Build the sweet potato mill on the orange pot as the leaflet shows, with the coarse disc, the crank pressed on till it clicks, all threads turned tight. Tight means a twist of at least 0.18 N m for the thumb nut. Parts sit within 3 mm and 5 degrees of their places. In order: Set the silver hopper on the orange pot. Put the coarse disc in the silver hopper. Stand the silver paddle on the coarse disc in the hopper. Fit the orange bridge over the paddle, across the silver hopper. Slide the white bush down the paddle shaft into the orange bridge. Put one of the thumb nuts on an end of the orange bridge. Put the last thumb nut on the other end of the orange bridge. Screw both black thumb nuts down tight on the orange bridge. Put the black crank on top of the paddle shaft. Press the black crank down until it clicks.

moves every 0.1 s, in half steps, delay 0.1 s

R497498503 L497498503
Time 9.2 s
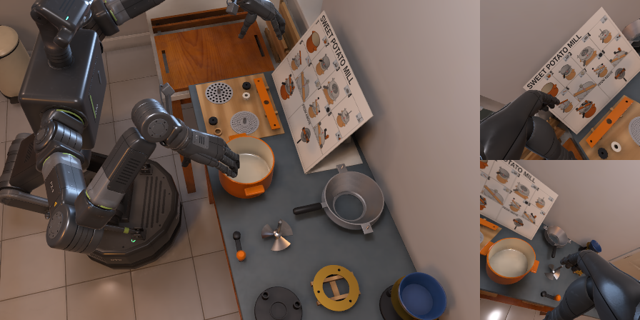C559 R482724382500600500600500500096t515488623i521606624m504606625r487607622l472604602e410721339 L517731499500600500400500500096t515512623i521394624m504394625r487393622l472396602e450723553

R497490503 L496490501e504506492
R494474502499500498500e514498504 L494472502499500498500e505504484
R492454503e522490508 L494454502e504494475
R494444502e520478510 L494442502e501480470
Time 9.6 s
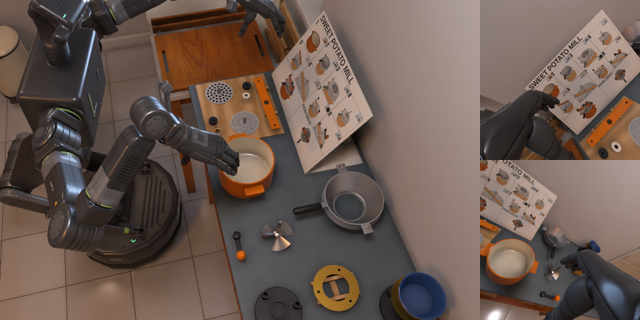C559 R482722382500600500600500500096t515488623i521606624m504606625r487607622l472604602e411720339 L517729499500600500400500500096t515512623i521394624m504394625r487393622l472396602e451723551

R496440501e517464513 L496442501e501474466
R499442503e517464513 L499444503e501472466
R501452504e512466511 L501456504e500476468
R503466503e509472508 L503470503e501486472
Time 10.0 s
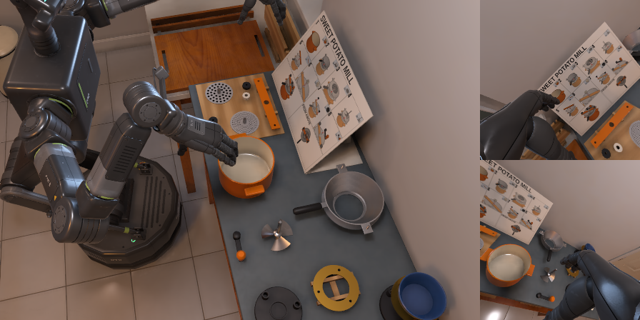C559 R481709382501600500600499500096t515488623i521606624m504606625r487607622l472604602e415714342 L516716499501600500400501500096t515512623i521394624m504394625r487393622l472396602e451718545

R503484501501500502500e508490506 L503488501501500502500e502502476
R501496502 Le504512482
hold
hold
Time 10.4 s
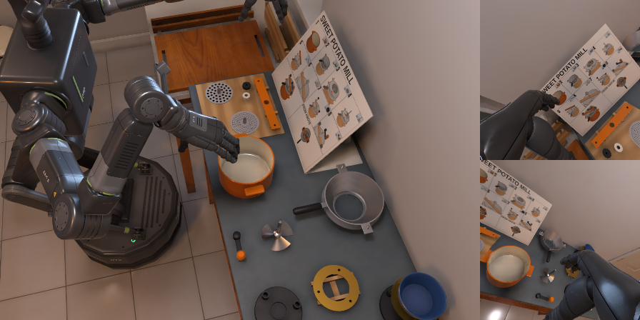C559 R482707382499600501600501500096t515488623i521606624m504606625r487607622l472604602e416712343 L517714499499600500400499500096t515512623i521394624m504394625r487393622l472396602e452718541

hold
R495496504
B500499500
B501494502
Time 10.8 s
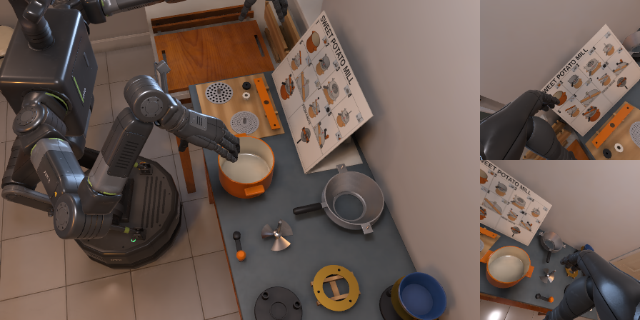C559 R482706382500600501600500500096t515488623i521606624m504606625r487607622l472604602e417711343 L517714499500600500400500500096t515512623i521394624m504394625r487393622l472396602e452718540

B503486504
B505478506
R499500492500500500500 B506470507
R499500492 B507463508
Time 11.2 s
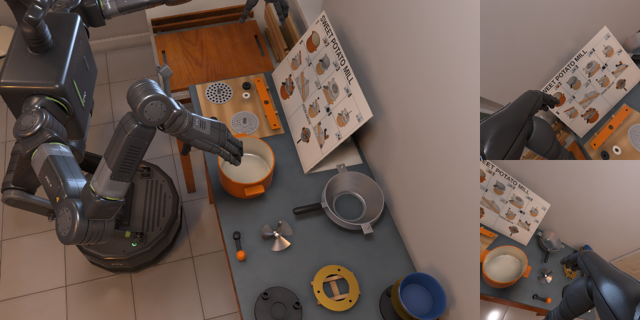C559 R485706378500600500600500502096t515488623i521606624m504606625r487607622l472604602e419712338 L518714495500600500400500498096t515512623i521394624m504394625r487393622l472396602e452718536

B509457510
B510452512
B511446514
B512442515
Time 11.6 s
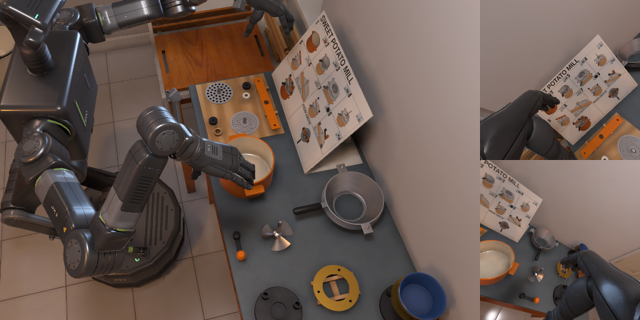C559 R490706365500600500600500504096t515488623i521606624m504606625r487607622l472604602e426711323 L521714483500600500400500496096t515512623i521394624m504394625r487393622l472396602e454718521

L497498499 B513440515
B513437515
B513436516
B514434517
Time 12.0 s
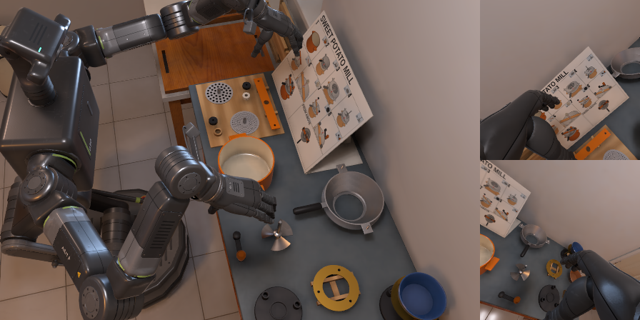C559 R502706342500600500600500509096t515488623i521606624m504606625r487607622l472604602e438711301 L526714462500600500400500491096t515512623i521394624m504394625r487393622l472396602e457718500

B514436516
B513437515
B512441515
B511444514
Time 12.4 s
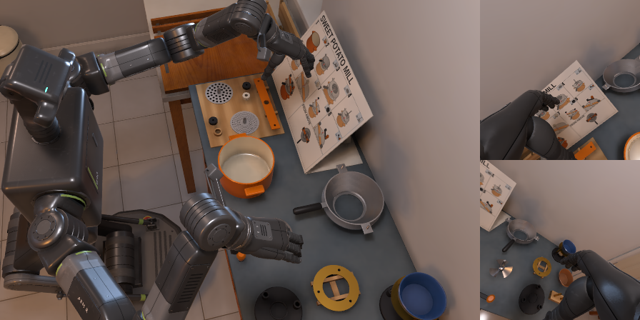C559 R513707321500600500599500514096t515488623i521606624m504606625r487607622l472604602e452711277 L532714442500600500401500486096t515512623i521394624m504394625r487393622l472396602e461718477

B511448513
B510454511
B508460510
B507467508
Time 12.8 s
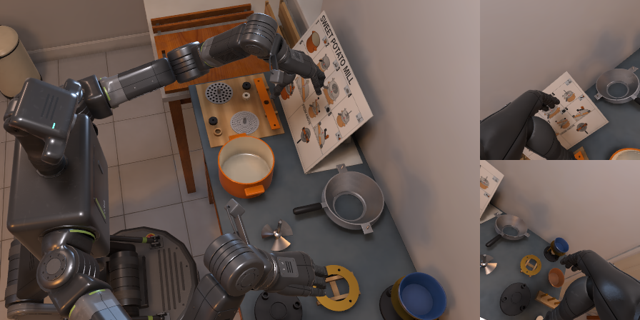C559 R522706308500600500599500517096t515488623i521606624m504606625r487607622l472604602e464711259 L537714429500600500401500483096t515512623i521394624m504394625r487393622l472396602e465718459

B505474507
B504482505
B502489503
hold
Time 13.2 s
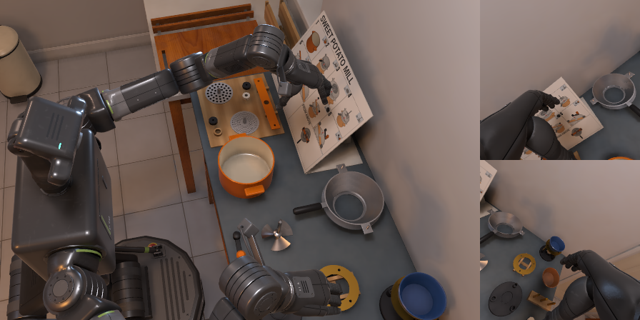C559 R528706299500600500598500519096t515488623i521606624m504606625r487607622l472604602e471711249 L540714421500600500402500481096t515512623i521394624m504394625r487393622l472396602e468718450

hold
hold
hold
hold
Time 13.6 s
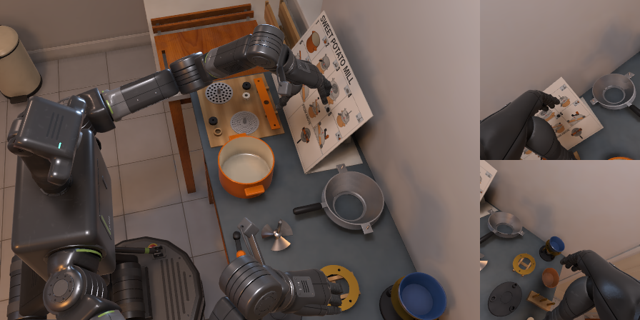C559 R528706300500600500598500519096t515488623i521606624m504606625r487607622l472604602e471711248 L540714421500600500402500481096t515512623i521394624m504394625r487393622l472396602e468718449

hold
hold
Li501500500m501500500r500516501l500505502
R496496506 L496498506i502500500r500543492l502529507
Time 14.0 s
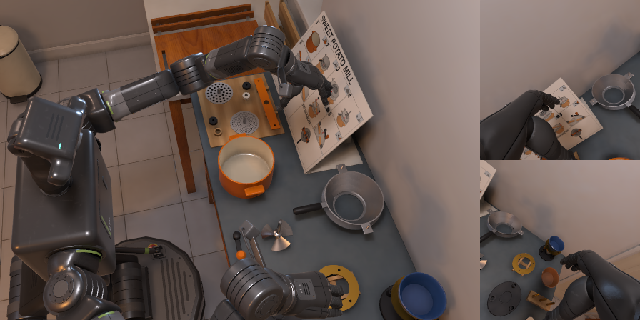C559 R528706299500600500598500519096t515488623i521606624m504606625r487607622l472604602e471711248 L540714420500600500402500481096t515512623i521394624m504394625r487394622l472396602e468718449

Li502500500m502500500r502562465l506558491
Lr503547448l507558463
Ll505532455
Ll501507470
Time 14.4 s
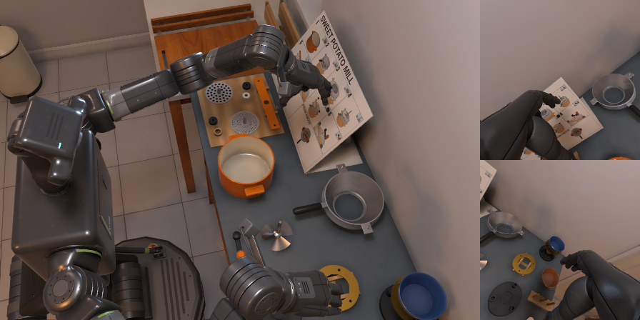C559 R528706299500600500598500519096t515488623i521606624m504606625r487607622l472604602e471711248 L540714420500600500402500481096t515512623i523394624m506394625r490460579l479461582e468718449

Ll500499487
Lr500499496
Rt511507502i500505498m500502500
Rt543532499i502515493m500510498r500506498l499501499 Lr500500498
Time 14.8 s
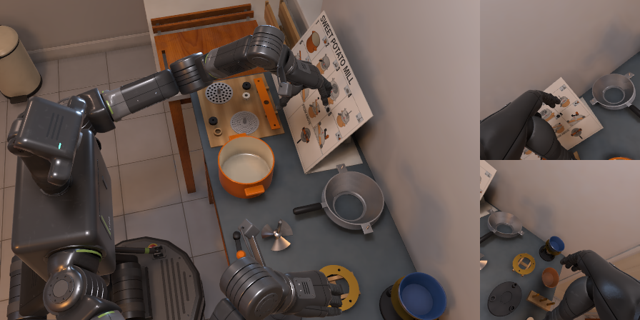C559 R528706299500600500598500519096t515488623i521606624m504606625r487607622l472604602e471711248 L540714420500600500402500481096t515512623i523394624m506394625r490460568l479461561e468718449

Rt559563483i504530481m500524494r498514495l496506496 Lr500500499
Rt544585463i505529479m500538483r496528485l492513490
Rt500585453i504523479m500534480r496529480l491515487
Rt482555468i502510489m501516488l492512488
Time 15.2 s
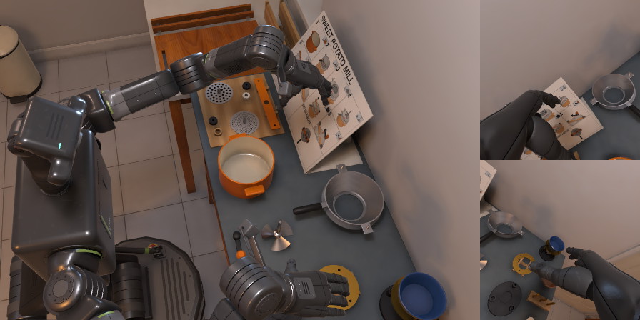C559 R528706299500600500598500519061t580562599i526637605m504640614r485629612l466612597e471711248 L540714420500600500402500481096t515512623i523394624m506394625r490460567l479461560e468718449

Rt484523486i500503497m501508492r499507494
Rt492506497i500495505m500501498
Rt498501500i498476513m500487509r500492507l499500499
Rt502498501i497453511m500459516r502472514l502490505
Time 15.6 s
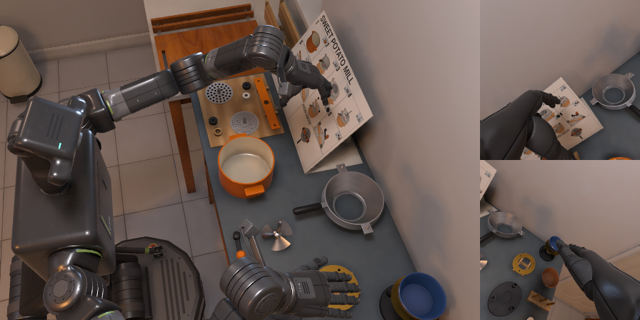C559 R528706299500600500598500519029t560600577i526638603m504650605r483641602l461618591e471711248 L540714420500600500402500481096t515512623i523394624m506394625r490460567l479461560e468718449

Rt504496503i497451501m500447510r503451509l505469508
Rt504496503i499466492m500452496r503449497l506458502
Rr502469493l504466495
Ri500495496m500489495
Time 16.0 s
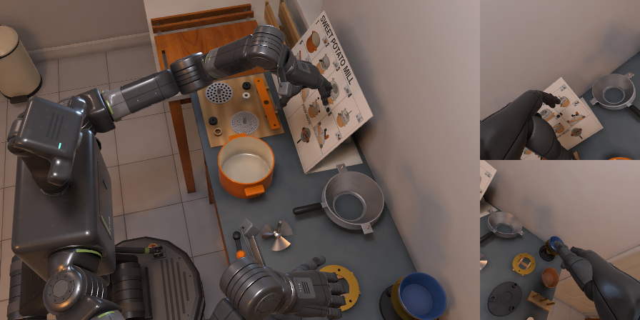C559 R528706299500600500598500519000t564597580i523583607m504590614r486585610l467580598e471711248 L540714420500600500402500481096t515512623i523394624m506394625r490460567l479461560e468718449

Rt500499500m500497498r500496497l501495497
Rl501497497
hold
R497500505503498501500
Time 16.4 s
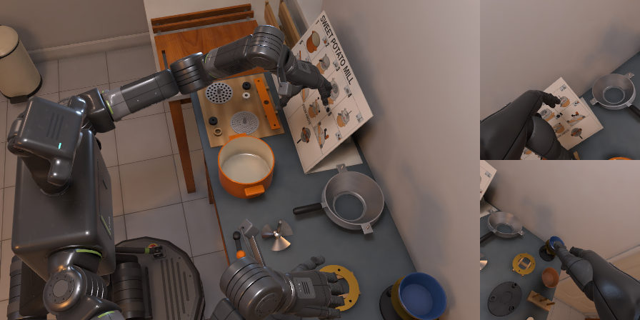C559 R528706299500600500598500519000t564596580i523581605m504584611r487579606l468570593e471711248 L540714420500600500402500481096t515512623i523394624m506394625r490460567l479461560e468718449

R497504509508498504500
R494506515513496506500
R494510519517496507500
R491510524522494509500
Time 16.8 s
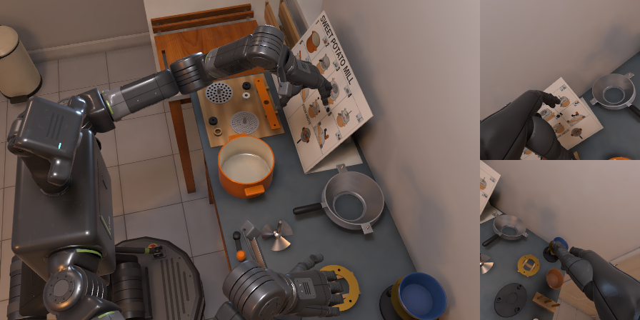C559 R528707301497600505598502521000t564595580i523581604m504584611r487578605l469569591e471712248 L540714420500600500402500481096t515512623i523394624m506394625r490460567l479461560e468718449

R491512528527494512500
R487510532532492514500
R486510532537492517500
R482506534542494520500
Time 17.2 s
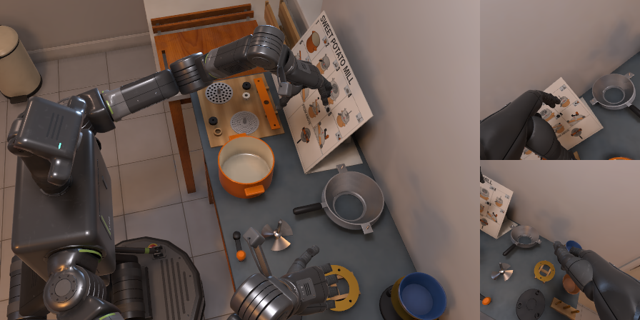C559 R526710306489597522596505526000t564595580i523581604m504584611r487578605l469569591e470716247 L540714420500600500402500481096t515512623i523394624m506394625r490460567l479461560e468718449

R480500536548494524500
R478492535551494527500
R477482531556496530500
R477472525560498533500e485538486
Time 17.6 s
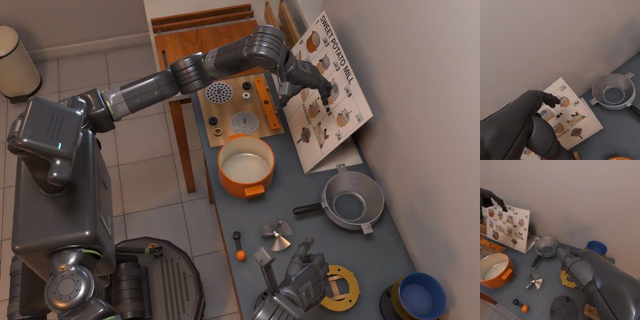C559 R522710315471579553593512534000t564595580i523581604m504584611r487578605l469569591e469721244 L540714420500600500402500481096t515512623i523394624m506394625r490460567l479461560e468718449

R479462518563500536500e485542488
R482450508568500540500
R486440496572502544500
R493430479573504547500
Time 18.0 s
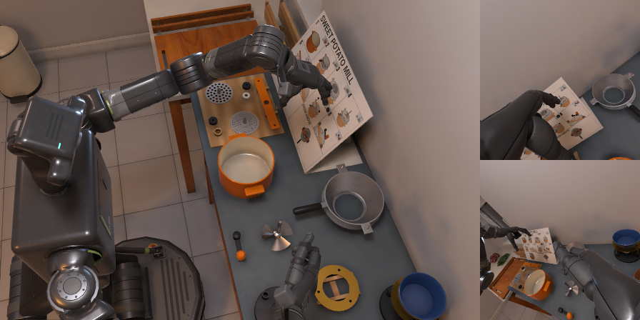C559 R517700319455539580589518541000t564595580i523581604m504584611r487578605l469569591e466729242 L540714420500600500402500481096t515512623i523394624m506394625r490460567l479461560e468718449

R500424462574504551500
R509418451577504554500
R520420478580494556500
R532426519583482559500e528542527
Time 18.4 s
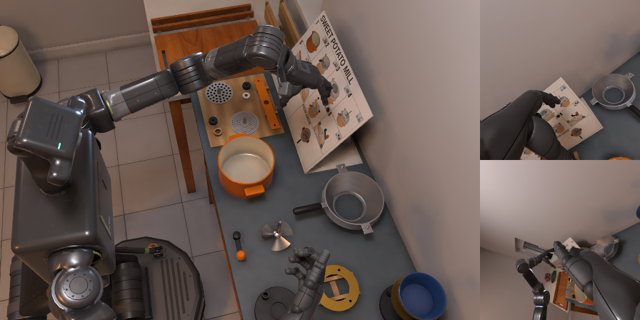C559 R519683311455479587583526550000t564595580i523581604m504584611r487578605l469568591e460735238 L540714420500600500402500481096t515512623i523394624m506394625r490460567l479461560e468718449

R548440547583472565500e549544545
R566456552582468576500e551544552
R582478549577468584500e548546556
R597504550571466592500e546548561
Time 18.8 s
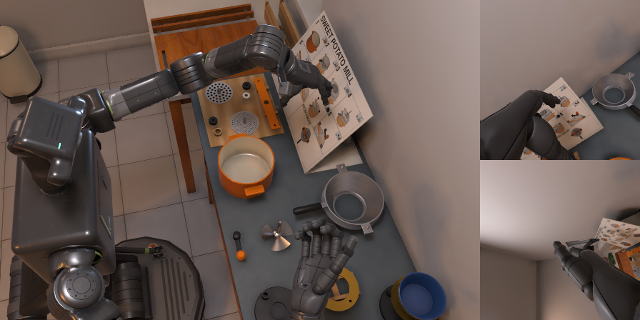C559 R530670316467419549559523577000t564595580i523581604m504584611r487578605l469568591e467743245 L540714421500600500402500481096t515512623i523394624m506394625r490460567l479461560e468718449

R604534560563464599500e542548564
R610566577555460606500e539548567
R603596600548458611500e534546569
R588622624540454613500e530546572
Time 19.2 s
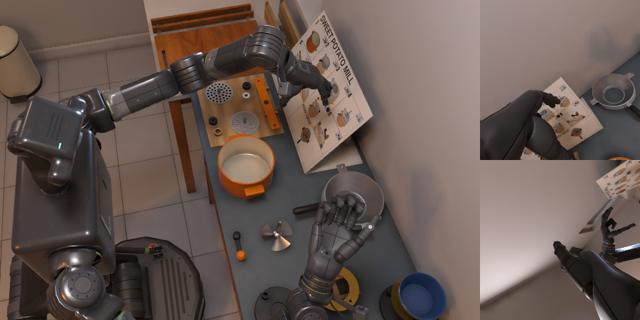C559 R551675325516402512528516594000t564595580i523581604m504584611r487578605l469568591e476752257 L540714420500600500402500481096t515512623i523394624m506394625r490460567l479461560e468718449

R563644650532450614500e527544573
R529658668523444613500
R507650652518446610500
R503628596515454609500e510506528
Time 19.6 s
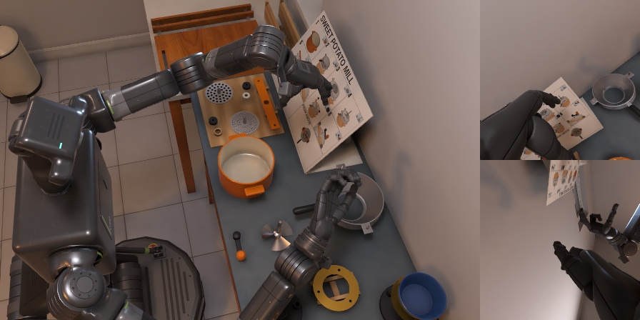C559 R568709356583446512483497599000t564595580i523581604m504584611r487578605l469569591e481761271 L540714421500600500402500481096t515512623i523394624m506394625r490460567l479461560e468718449

R501604540515462607500e506484500
R500582494516470604500e501470472
R496566476517476606500e505462471
R489548474520478609500e510458480
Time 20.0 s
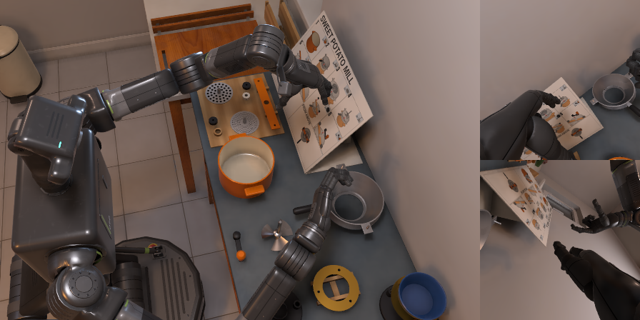C559 R569732364594512533473468591000t564595580i523581604m504584611r487578605l469568591e482760274 L540714421500600500402500481096t515512623i523394624m506394625r490460567l479461560e468718449

R473526482522478611500e513458489
R457508485522478609500e513460494
R444490485520476603500e514460497
R444498504510476587500e519466513
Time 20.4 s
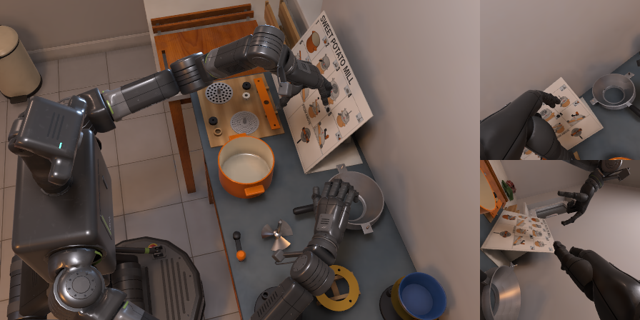C559 R564740361564560548491444582000t564595580i523581604m504584611r487578605l469568591e484753270 L540714421500600500402500481096t515512623i523394624m506394625r490460567l479461560e468718449

R456534546491472560500e530472545
R466568581473470534500e539476573
R471574590467468520500e539474584
R467566578467470515500e531474580
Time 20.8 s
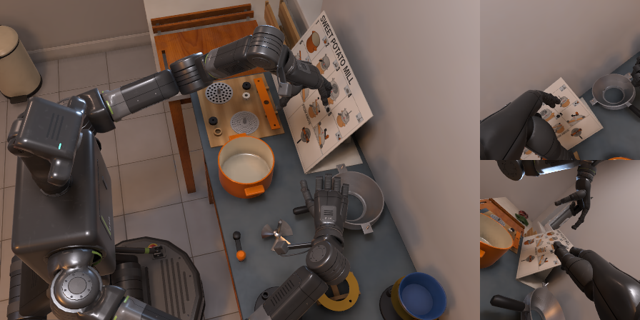C559 R553748370519584551501448585000t564595580i523581604m504584611r487578605l469568591e489747277 L540714420500600500402500481096t515512623i523394624m506394625r490460567l479461560e468718449

R466554562468474513500e525474574
R468544549472476510500e520474567
R469536540475478508500e516476560
R473530532477482508500e512478555
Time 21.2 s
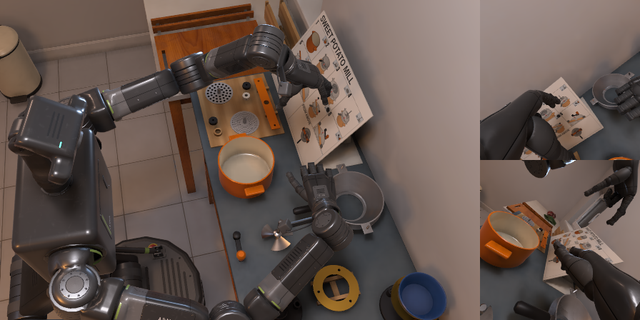C559 R546760381503594535488466593000t564595580i523581604m504584611r487578605l469568591e494742291 L540714421500600500402500481096t515512623i523394624m506394625r490460567l479461560e468718449

R477522525480486504500e509480546
R480518517482488504500
R485510511486490503500
R488506508490492501500
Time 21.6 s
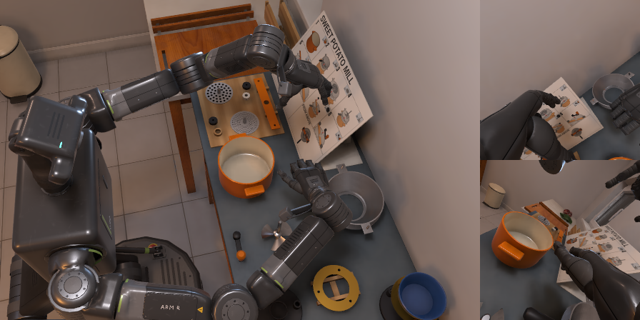C559 R542765385497597522480478595000t564595580i523581604m504584611r487578605l469568591e496738300 L540714421500600500402500481096t515512623i523394624m506394625r490460567l479461560e468718449

hold
R496500501
R497498499500500500500
hold
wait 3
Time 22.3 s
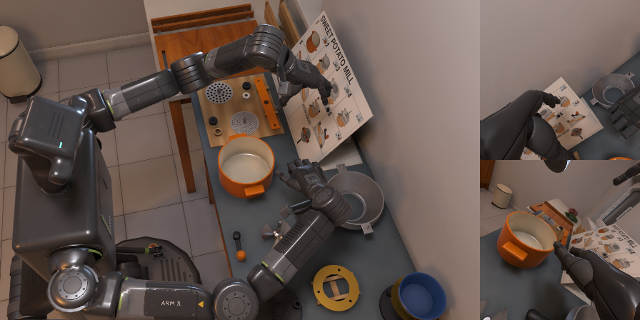C559 R541766386495598519477481595000t564595580i523581604m504584611r487578605l469568591e496737303 L540714421500600500402500481096t515512623i523394624m506394625r490460567l479461560e468718449

hold
R496496499
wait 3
R499506496
R500520494
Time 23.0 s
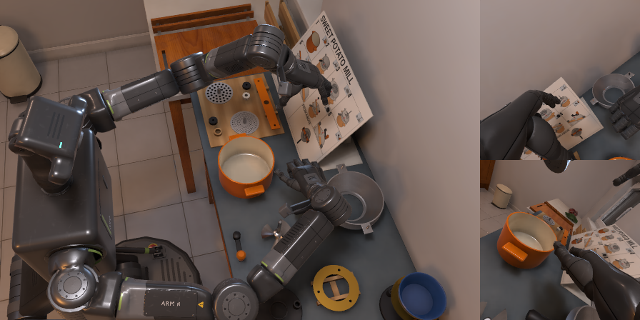C559 R541766386496598519477481595000t564595580i523581604m504584611r487578605l469568591e496737303 L540714421500600500402500481096t515512623i523394624m506394625r490460567l479461560e468718449

R502544487
R502562480
R502572476e493532485
R502570476
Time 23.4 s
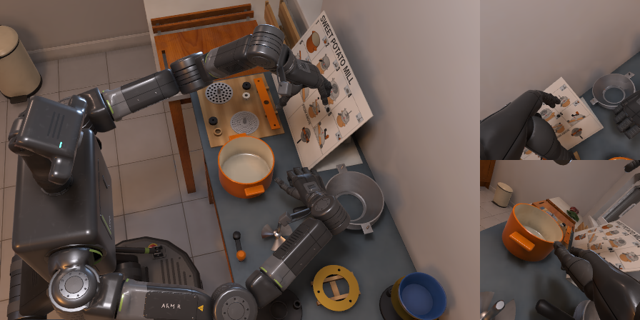C559 R541775383495598519477481595000t564595580i523581604m504584611r487578605l469568591e496741302 L540714421500600500402500481096t515512623i523394624m506394625r490460567l479461560e468718449

R503566478
R502564480
R502554482
R501546485
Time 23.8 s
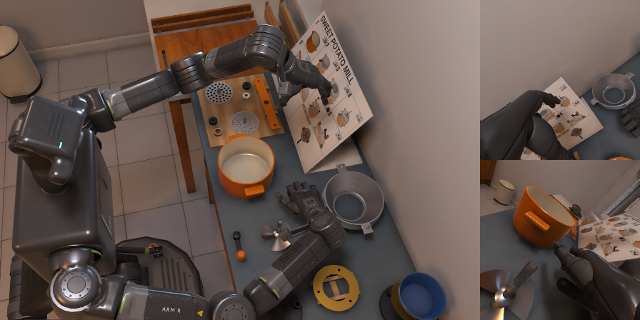C559 R542789379495598519477481595000t564595580i523581604m504584611r487578605l469568591e494747299 L540714421500600500402500481096t515512623i523394624m506394625r490460567l479461560e468718449

R501532489
R500520494
R497510497
hold
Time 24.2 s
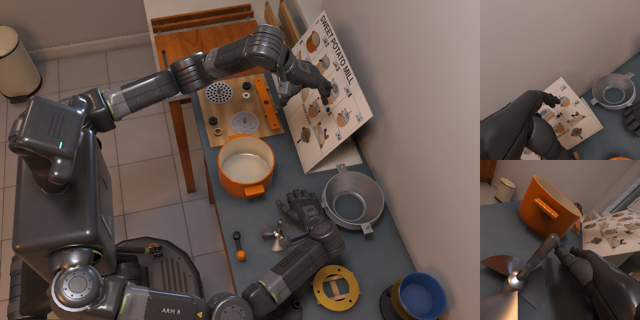C559 R543795377495598519477481595000t564595580i523581604m504584611r487578605l469568591e493751299 L540714421500600500402500481096t515512623i523394624m506394625r490460567l479461560e468718449

hold
Ri500492497m500491496r501492496l501494497
Ri499487493m500485492r501486492l501489493
Ri499487493m500486492r501487492l501490493
